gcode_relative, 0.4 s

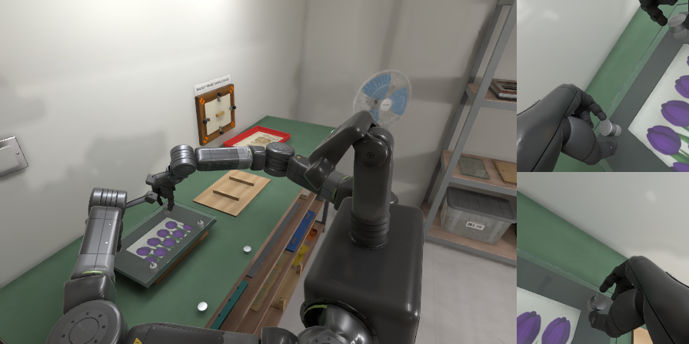R 679 -84 78, 0 2 -100, 99 -13 0, 19, tips 15 23 124, 15 71 125, 6 43 73, -10 41 65, -22 40 59. L 675 116 77, 4 9 -100, -92 38 0, 19, tips 15 -23 124, 15 -70 125, 6 -44 71, -10 -40 63, -22 -39 58. Base. Camera 43 441 652, 41 -76 -50, -88 -48 1

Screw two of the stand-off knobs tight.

T1 G91 G1 X-0.7 Y-0.1 Z0.2 A-9.4 B0.2 C44.2 S18.6
T2 G91 G1 X-0.3 Y0.5 Z0.1 A-9.8 B3.1 C43.6 S18.4
T2 M100 (middle) 0.0 0.1 1.5
T2 M100 (ring) 0.0 0.1 1.6
T2 M100 (little) -0.1 -0.4 1.1
